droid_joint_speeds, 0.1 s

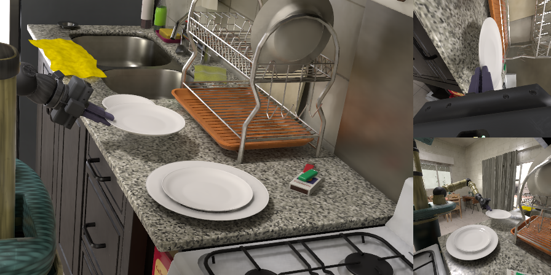R joints -21 71 -63 129 31 -10 -35, 383 -359 78, -6 -89 -45, -3 -45 89, 4. Torso joints 726. Camera -1090 86 719, 83 -40 -40, -38 -92 12

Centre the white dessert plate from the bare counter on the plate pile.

[0.12, 0.03, -0.16, 0.13, 0.04, 0.27, 0.05, 1.00, 0.000]
